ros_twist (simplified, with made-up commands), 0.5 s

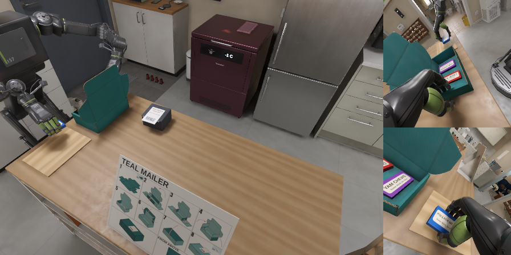R 438 -163 935, -1 1 -100, 100 -6 -1, 50, tips 16 14 124, 21 79 125, 4 79 125, -13 78 121, -28 90 109. L 468 227 969, -2 0 -100, -19 98 0, 30, tips 15 -24 125, 21 -69 126, 4 -69 125, -13 -70 122, -28 -72 109. Base. Camera 1353 -508 1702, -32 63 -71, 88 47 3

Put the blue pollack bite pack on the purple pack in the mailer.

right_twist: {linear: {x: 0.021, y: 0.064, z: 0.074}, angular: {x: 0.00, y: -0.01, z: 0.92}}
right_gripper: {position: 0.035}
right_thumb: {thumb_x: 0.000, thumb_y: 0.000, thumb_z: 0.000}
right_index: {index_x: 0.000, index_y: 0.000, index_z: 0.000}
right_middle: {middle_x: 0.000, middle_y: 0.000, middle_z: 0.000}
right_ring: {ring_x: 0.000, ring_y: 0.000, ring_z: 0.000}
right_little: {little_x: 0.000, little_y: 0.000, little_z: 0.000}
left_twist: {linear: {x: 0.000, y: 0.001, z: 0.000}, angular: {x: 0.00, y: 0.00, z: 0.00}}
left_gripper: {position: 0.029}
left_thumb: {thumb_x: 0.000, thumb_y: 0.000, thumb_z: 0.000}
left_index: {index_x: 0.000, index_y: 0.000, index_z: 0.000}
left_middle: {middle_x: 0.000, middle_y: 0.000, middle_z: 0.000}
left_ring: {ring_x: 0.000, ring_y: 0.000, ring_z: 0.000}
left_little: {little_x: 0.000, little_y: 0.000, little_z: 0.000}
cmd_vel: {linear: {x: 0.000, y: 0.000}, angular: {z: 0.000}}
